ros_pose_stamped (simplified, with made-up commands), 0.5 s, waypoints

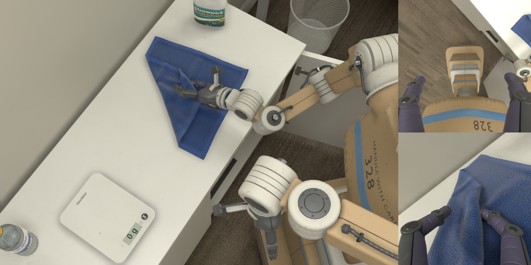R 442 -495 764, 63 -63 -45, -75 -36 -55, 41, tips 0 -30 146, 0 27 146. L 362 -8 1111, -7 0 -100, 0 -100 0, 126, tips 0 75 146, 0 -74 147. Camera 490 146 1996, -5 -37 -93, -98 20 -3
right_pose: {position: {x: 0.4422, y: -0.4945, z: 0.7643}, orientation: {x: 0.640, y: -0.563, z: 0.522, w: 0.031}}
right_gripper: {position: 0.0407}
right_thumb: {thumb_x: 0.0000, thumb_y: -0.0299, thumb_z: 0.1460}
right_index: {index_x: 0.0000, index_y: 0.0274, index_z: 0.1465}
left_pose: {position: {x: 0.3615, y: -0.0078, z: 1.1113}, orientation: {x: -0.999, y: 0.000, z: 0.034, w: 0.001}}
left_gripper: {position: 0.1261}
left_thumb: {thumb_x: 0.0000, thumb_y: 0.0746, thumb_z: 0.1460}
left_index: {index_x: 0.0000, index_y: -0.0741, index_z: 0.1465}

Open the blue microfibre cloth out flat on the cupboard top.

right_pose: {position: {x: 0.4402, y: -0.4947, z: 0.7677}, orientation: {x: 0.640, y: -0.563, z: 0.522, w: 0.031}}
right_gripper: {position: 0.0448}
right_thumb: {thumb_x: 0.0000, thumb_y: -0.0309, thumb_z: 0.1459}
right_index: {index_x: 0.0000, index_y: 0.0309, index_z: 0.1464}
left_pose: {position: {x: 0.3616, y: -0.0079, z: 1.1113}, orientation: {x: -0.999, y: 0.000, z: 0.034, w: 0.001}}
